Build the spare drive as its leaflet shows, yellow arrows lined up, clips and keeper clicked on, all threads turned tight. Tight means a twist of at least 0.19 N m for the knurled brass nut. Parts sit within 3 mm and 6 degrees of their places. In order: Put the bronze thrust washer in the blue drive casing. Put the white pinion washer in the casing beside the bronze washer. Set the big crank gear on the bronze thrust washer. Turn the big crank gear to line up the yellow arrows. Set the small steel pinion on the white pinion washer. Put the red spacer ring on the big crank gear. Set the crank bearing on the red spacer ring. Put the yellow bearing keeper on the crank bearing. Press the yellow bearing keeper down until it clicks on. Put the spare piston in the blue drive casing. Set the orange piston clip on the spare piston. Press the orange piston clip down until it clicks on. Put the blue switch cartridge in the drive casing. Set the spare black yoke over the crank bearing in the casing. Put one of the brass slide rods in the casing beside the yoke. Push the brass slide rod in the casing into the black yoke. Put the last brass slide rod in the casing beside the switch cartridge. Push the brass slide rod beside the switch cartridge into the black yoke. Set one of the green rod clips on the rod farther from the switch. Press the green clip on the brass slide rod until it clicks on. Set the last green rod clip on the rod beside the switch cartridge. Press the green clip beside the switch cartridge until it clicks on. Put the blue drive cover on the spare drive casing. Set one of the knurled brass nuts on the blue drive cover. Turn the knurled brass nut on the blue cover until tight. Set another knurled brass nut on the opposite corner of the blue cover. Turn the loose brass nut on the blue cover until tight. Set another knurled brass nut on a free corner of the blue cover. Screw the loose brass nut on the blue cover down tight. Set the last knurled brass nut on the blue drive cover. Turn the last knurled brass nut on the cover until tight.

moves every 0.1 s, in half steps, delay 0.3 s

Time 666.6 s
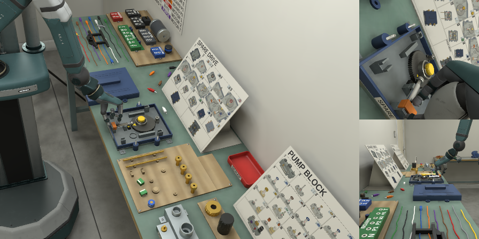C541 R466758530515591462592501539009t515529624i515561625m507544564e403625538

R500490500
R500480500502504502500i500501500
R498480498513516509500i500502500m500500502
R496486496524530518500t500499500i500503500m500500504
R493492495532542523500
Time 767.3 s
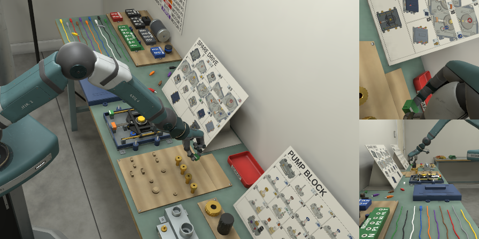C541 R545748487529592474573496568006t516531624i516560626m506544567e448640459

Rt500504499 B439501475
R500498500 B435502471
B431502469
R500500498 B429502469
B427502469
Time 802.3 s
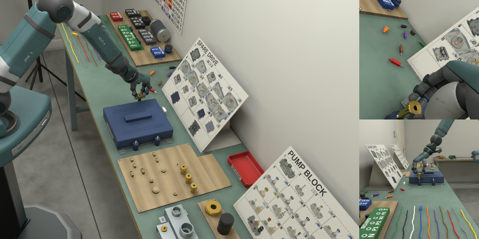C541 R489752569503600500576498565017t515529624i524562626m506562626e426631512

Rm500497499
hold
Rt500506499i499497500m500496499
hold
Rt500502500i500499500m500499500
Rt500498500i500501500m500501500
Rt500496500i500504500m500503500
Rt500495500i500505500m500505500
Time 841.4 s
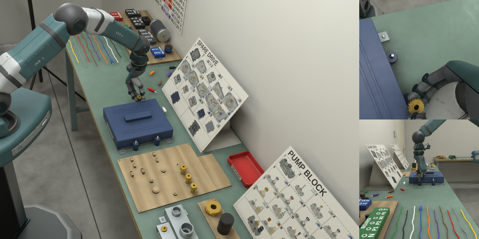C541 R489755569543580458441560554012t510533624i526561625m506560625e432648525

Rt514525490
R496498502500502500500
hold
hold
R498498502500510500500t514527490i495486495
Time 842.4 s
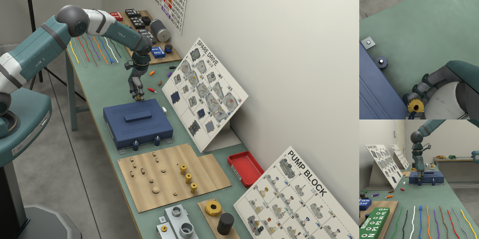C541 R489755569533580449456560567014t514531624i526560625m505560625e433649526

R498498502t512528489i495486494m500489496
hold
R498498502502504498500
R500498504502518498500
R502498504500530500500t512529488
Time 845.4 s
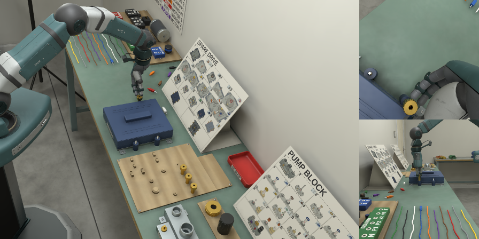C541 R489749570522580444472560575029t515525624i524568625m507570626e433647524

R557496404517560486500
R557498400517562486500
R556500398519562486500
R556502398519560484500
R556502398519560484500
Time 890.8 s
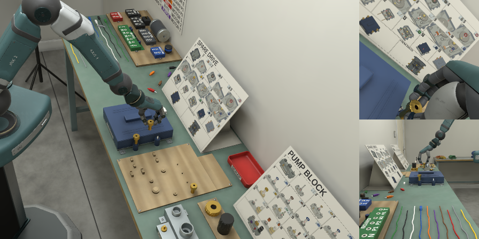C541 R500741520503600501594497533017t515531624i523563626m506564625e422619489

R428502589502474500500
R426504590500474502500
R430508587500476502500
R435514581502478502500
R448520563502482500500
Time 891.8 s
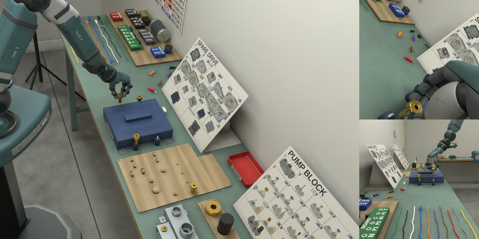C541 R468745558502600501574497567017t515531624i523563626m506564625e413619504

hold
hold
R500506500504500498500
R500512500505500493500
R500516500506500495500
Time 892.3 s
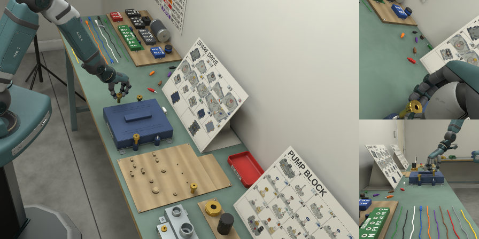C541 R467747560502600502574497568017t515531624i523563626m506564625e414620505

R500516498
hold
hold
R498500500
hold
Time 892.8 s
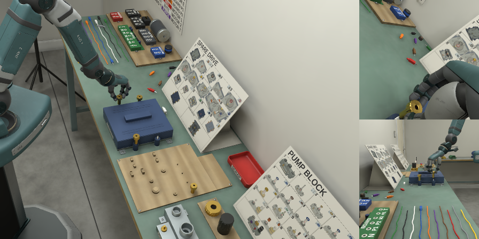C541 R468749560505600505574493567017t515531624i523563626m506564625e415622506

R500500500
hold
R500500498
R500504498
R502508500
R502508500500502502500
hold
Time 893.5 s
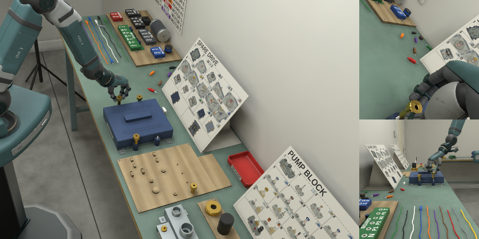C541 R467750560505600505574493567017t515531624i523563626m506564625e416622507

R500502498
hold
R500500500
hold
R500500500
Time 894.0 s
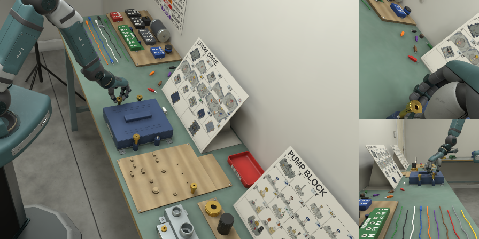C541 R468752560504600505574494567017t515531624i523563626m506564625e417623507

R500502500
R500506500
R500506500
R500504498
R500502498
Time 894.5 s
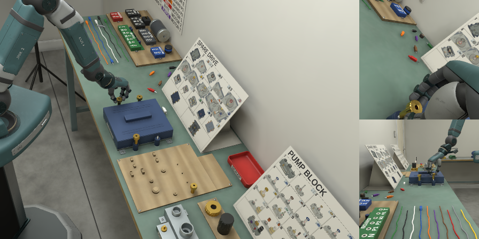C541 R468752560504600505574494567017t515531624i523563626m506564625e417623508

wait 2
Rt500506499i500496499
Rt500502500i500499500m500499500
Rt500499500i500501500m500501500
Rt500497500i499503500m500503500
Rt500496500i499504500m500504500
Ri500503500
R500500500i500503500m500501500
hold
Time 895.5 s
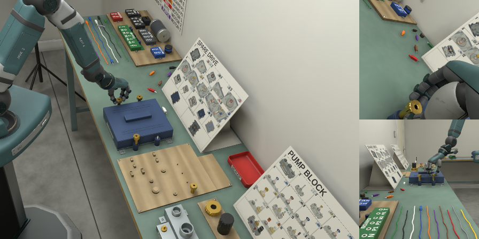C541 R468753560504600505574494566021t515529625i524565626m506566625e417623508

Ri500501500
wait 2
R502498500497504506500
R504498502493508515500
R506496503490514523500
R508494503489516529500
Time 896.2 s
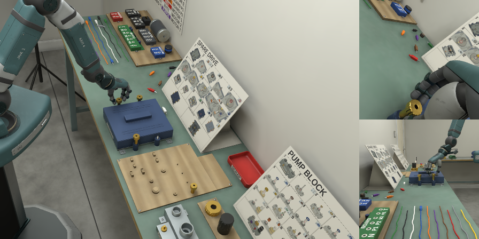C541 R468753560504600505575494566027t515526625i523569626m506568625e418623508

R508494501487518529500
R508494501485518530500
R508494501485520530500
R508494501485520528500
R508496501483520528500
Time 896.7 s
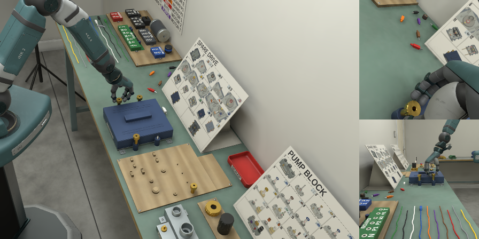C541 R468752560481598496581518555027t515526625i523569626m506568625e418624508

R508496501483520528500
R508496503482520526500
R508496501482518524500
R506498501484516522500
R504498502488514517500
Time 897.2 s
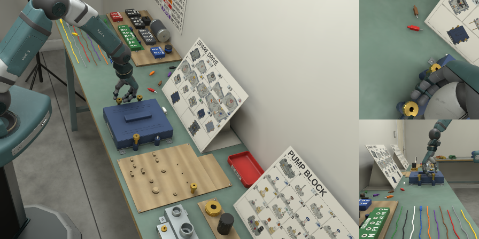C541 R469751560455589488582546535027t515526625i523569626m506568625e423628511

R502498500493508509500
hold
hold
hold
R503500488500542500500
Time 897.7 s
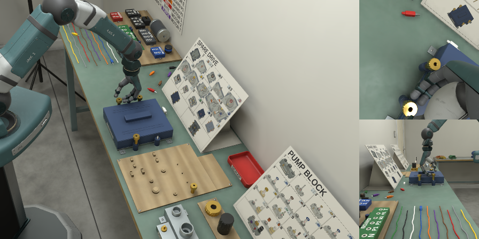C541 R470750560442580485577560520027t515526625i523569626m506568625e427633514

R502500476500586500500
R495500468500606500500
R485500473500598500500
R483502492500560500500
R485504508500528500500
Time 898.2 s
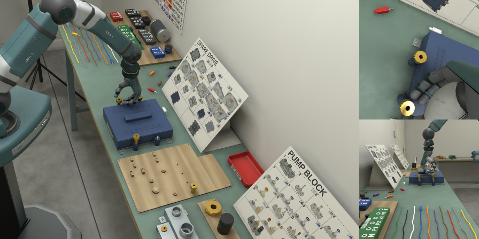C541 R470750557441580514578560482027t515526625i523569626m506568625e426630511

R485504510500546500500
R480502502500584500500
R476500500500606500500i501498499
R474502505500612502500i500497499
R477502514500612502500i500495499
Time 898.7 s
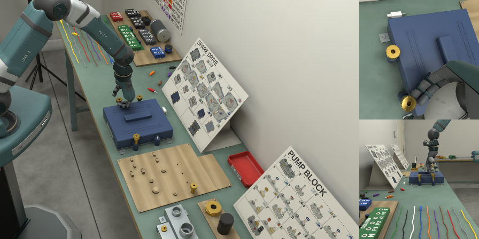C541 R467750558455580539561560448028t515526625i523570626m506568625e424628510

R480502522500612502500
R489502527500612500500i499494499
R497502530500606500500i499493499
R500500524500568500500i499492499
R503500514i499492499
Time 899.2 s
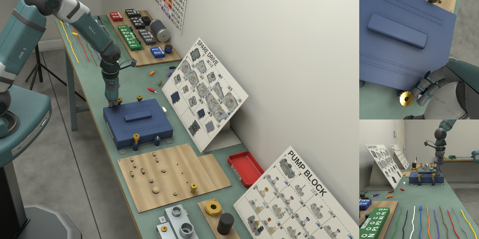C541 R464750561509580560489560421029t515526625i525572626m506568625e418625511

Ri499492499
hold
R502498504
R496498504
R488496501502488500500i500494499
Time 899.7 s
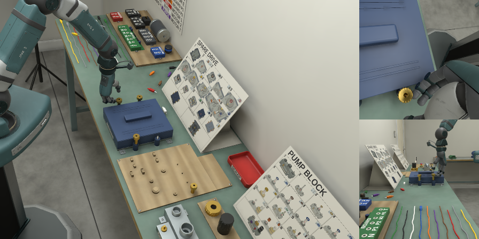C541 R464750563531580551458560432027t515526625i523569626m506568625e416626514

R490496485500450500500
R499498468500410500500i501500500
R512500463500390500500i500504501
R523500470500386500500i500505501
R530500479500384500500
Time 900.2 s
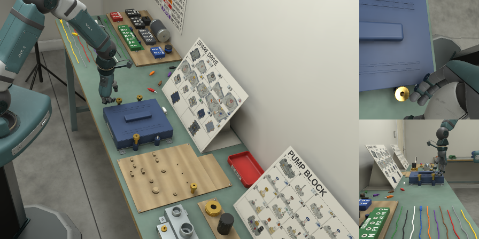C541 R462750562519580557475560424024t515526625i523563625m506568625e415625513

R533500489500384500500
R534500499500384500500
R531500509500386500500
R526500520500386500500
R518500524500384500500
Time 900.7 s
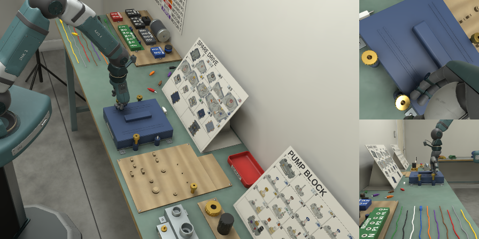C541 R466750556460580545552560440027t515526625i523568626m506568625e421626508

R509500527502384500500
R501498528502386500500
R493498527500386500500
R486500523500386500500
R480500518500384500500
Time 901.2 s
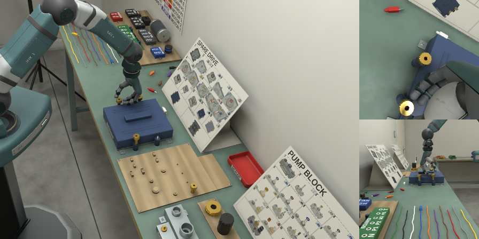C541 R471750559441580489578561515027t515526625i523568626m506568625e428633513

R477500514502386500500
R475500506502386500500
R472500501500386500500
R473498491500384500500
R474498482500384500500
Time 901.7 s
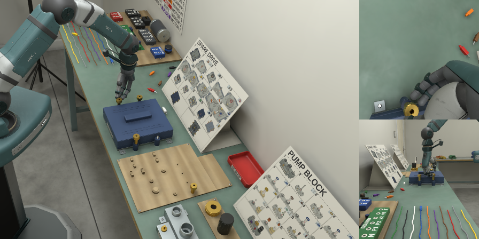C541 R468750562479580443528560575027t515526625i523568626m506568625e426636519

R479500474500386500500
R487500469500386500500
R499500466500386500500
R509500465498386500500
R519500468498386500500
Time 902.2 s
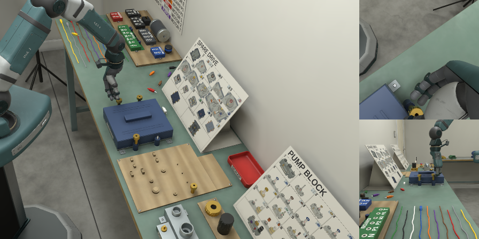C541 R464750558543580458443560556027t515526625i523568626m506568625e418630518

R528500475498384500500
R535500485500384500500
R536500497500392500500
R523502508500430500500
R506504518500478500500
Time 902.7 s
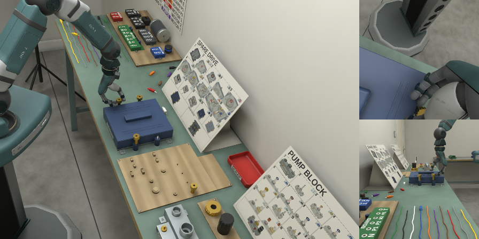C541 R469750553560580510421560488027t515526625i524568626m506568625e417626513

R489504515500540500500
R479502508500588500500
R473502513500612500500
R476500520500616500500m498501501
R483500528500618498500
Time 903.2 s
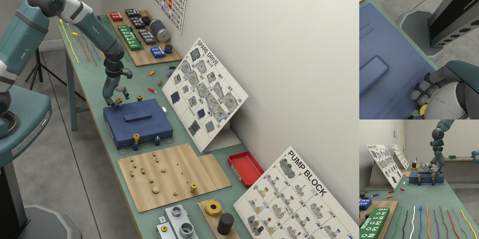C541 R472750555556580522425560471026t515526625i524568626m508568625e419627512

R493500531502618498500m498501501
R503502532502618498500
R512504525502618498500m497498501
R515504515502618498500
R515500509502618498500m499496500
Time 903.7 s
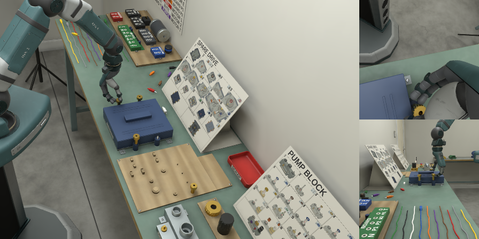C541 R465750557547580462437560549028t515526625i523568626m507571625e419629517

R516502502500620500500
R518502498500620500500m500494499
R515502492500618500500m500493498
R511500487500618500500
R509500485500618500500m500493498
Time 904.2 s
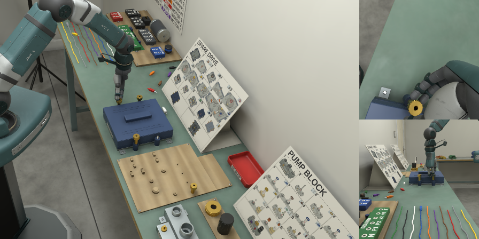C541 R467750560492580440511560579029t515526625i524568626m505572627e424634519

R507502485500618500500
R502502484500618500500i500498499m501494498
R498500482500618500500
R494500480500618500500i499498499m501495498
R490500481500618502500i499497500
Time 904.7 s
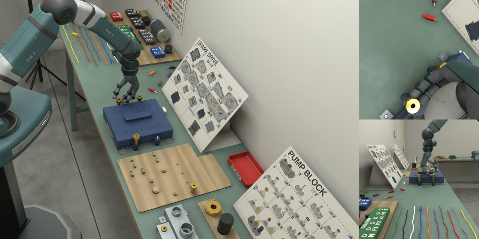C541 R469751560445580477574560531028t515526625i524570626m505568626e427634515

R484498483498618502500
R479498488498618502500
R473500495500618500500i498495499m499498499
R472502503500616500500i498494499m500503501
R475502512500616502500i498493499m500504501
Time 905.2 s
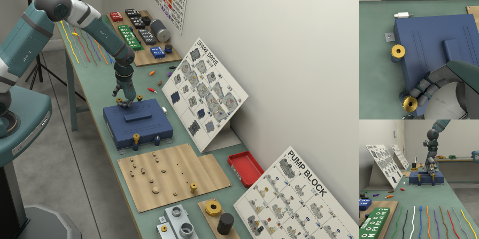C541 R467750558453580537563560451027t515526625i525571626m507565624e424629510

R480500522500616502500i499493499
R489500529500618500500i499492498m500502500
R495500531500610500500i499491498
R500500522500570500500
R503500512500528500500i500491498
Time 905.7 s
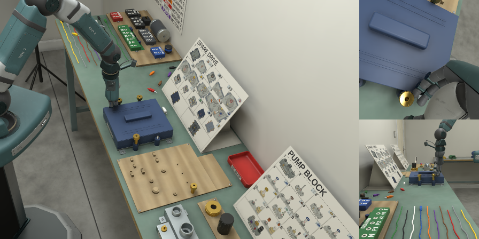C541 R464750561514580559482560422028t515526625i523572626m506568625e417625512

R504500504
Ri501493499
R502498504
R496496502
R490496499502490500500
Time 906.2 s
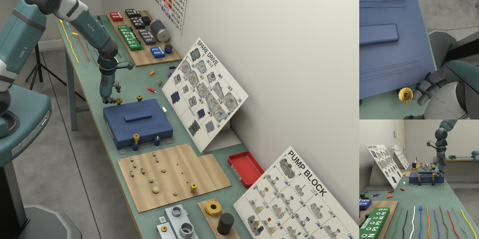C541 R464751564531580551458560431027t515526625i523568625m506568625e417626514

R490496485502450500500
R497498468500410500500i500497499
R512500463500390500500i500504501
R523500470500386500500i500506501
R530500479500386500500
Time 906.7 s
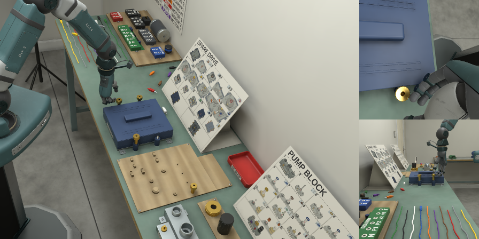C541 R462750562519580557476560424024t515526625i524562624m506568625e416625513

R533500489500384500500
R532500499500384500500i500501500
R531500509500384500500
R526500518500386500500
R518500524500386500500
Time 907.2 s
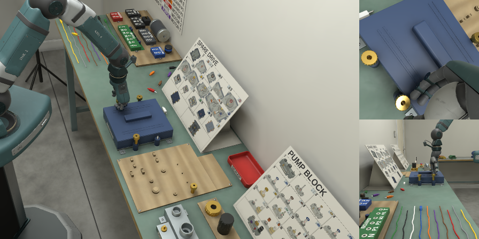C541 R467750556456580541558560446027t515526625i524568625m506568625e423627509

R509498527502384500500
R501498528502384500500
R493500527500386500500
R486500523500386500500
R480500518500386500500
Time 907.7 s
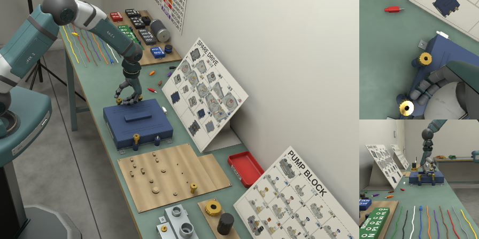C541 R471750559442580482576560523027t515526625i524568625m506568625e428634514

R477500514502386500500
R475500508500386500500
R472500501500384500500
R471498491500386500500
R474498480500386500500
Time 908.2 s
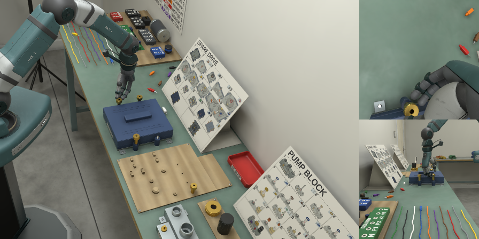C541 R468750562479580443527560575027t515526625i524568625m506568625e426636519

R481500474500386500500
R489500469500384500500
R499500466500386500500
R507500465498386500500
R519500470498386500500
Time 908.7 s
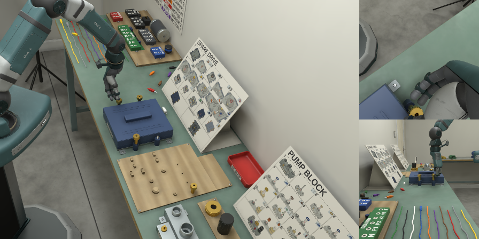C541 R464750559539580454449560562027t515526625i524568625m506568625e419631519

R528500475500386500500
R535500485500384500500
R536500495500392500500
R523502508500430500500
R506504518500478500500
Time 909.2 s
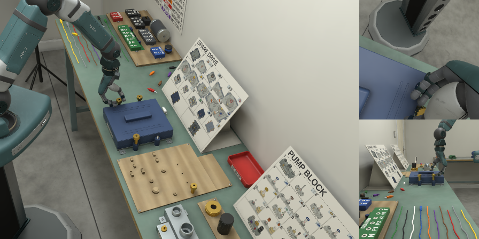C541 R469750553560580509421561488027t515526625i524568625m506568625e418626513

R489504515500540500500
R479502508500588500500
R473502513500610500500m499500501
R476500520500616500500
R483500528500618498500
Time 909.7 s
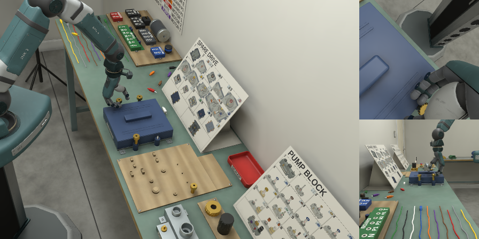C541 R472751555556580522425560472026t515526625i524568625m508568624e420627513

R491500531502618498500m498501501
R503502532502618498500
R513504527502618498500m497499501
R514504517500618498500
R517500508502620498500m498497499
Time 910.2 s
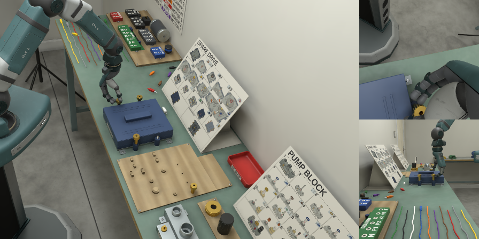C541 R465750557547580463437560548028t515526625i524568625m508571626e419630517

R518500502500620498500m499496499
R518502498500618500500m499495499
R513502493500618500500m500494498
R511500489500618500500m500494498
R509500485500618500500m500494498
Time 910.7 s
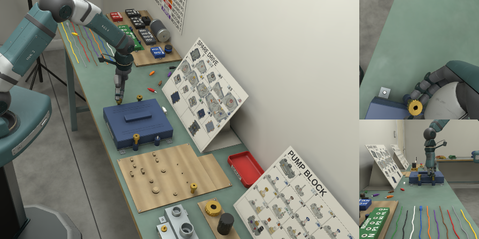C541 R467751560492580440511561579029t515526625i524568625m505572626e424634519

R507500485500618500500m500494498
R502500484500618500500m500494499
R500500482500618500500m501494499
R496500480500618500500
R490500481500618500500i499497500m501495498
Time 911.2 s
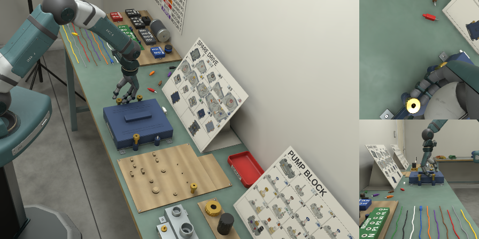C541 R468751560442580483577560523028t515526625i524570625m505569626e427633514

R484500483500618500500
R479498486498616502500i499496500
R473500495498616502500
R472502505500616502500i499494500m500503501
R475502512500618500500i499493499m500504501
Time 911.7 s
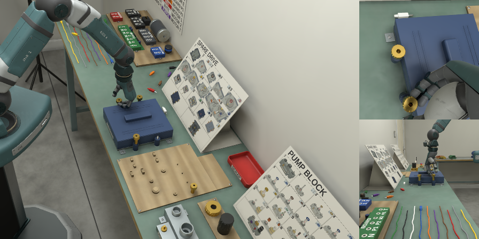C541 R467751558457580542558560445026t515526625i524571626m506564624e423628510

R480500522500618500500m500504501
R487502529500616500500i499492498
R495502531500608500500i499491498
R502502524500570500500i499491498
R505500514500530500500i499491498
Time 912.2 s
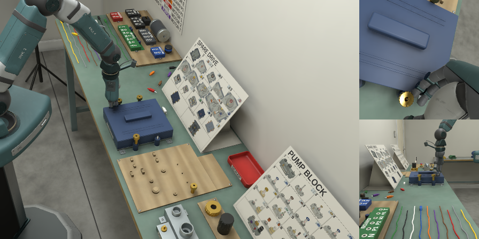C541 R464751561514580559482560422029t515526625i524572626m506568625e417625512

hold
Ri500492498
R502498504
R496496502502498498500
R488496499502490498500
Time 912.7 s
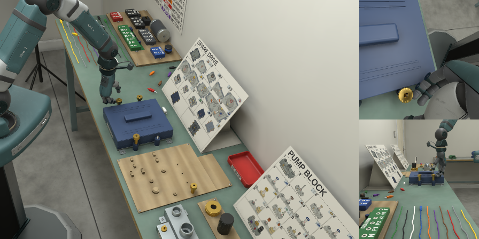C541 R464751564531580551458560431027t515526625i523569625m506568625e417626514

R490496485500452500500
R499498470500410500500i500498500
R513500465500388500500i501505501
R521500468500386500500i501506502
R528498479500386500500i500505501
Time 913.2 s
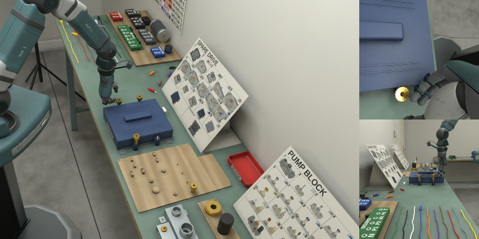C541 R462750562519580557475560424024t515526625i523562624m506568625e416625513

R533500489500384500500
R534500499500384500500i500501500
R531500509500386500500
R524500518500386500500
R518500524500386500500
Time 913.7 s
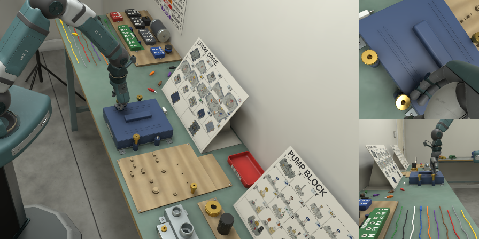C541 R467750556456580541558560446027t515526625i524568625m506568625e423627509

R511500527500384500500
R501500528502384500500
R493500527502384500500
R486500523500386500500
R480498520500386500500
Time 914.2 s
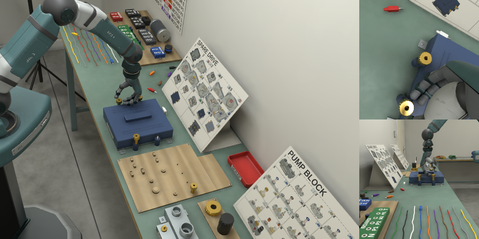C541 R471751559440579489578561514027t515526625i524568625m506568625e428633513

R477498514500386500500
R475500506500384500500
R472500499500384500500
R473500491500386500500
R474500482500386500500
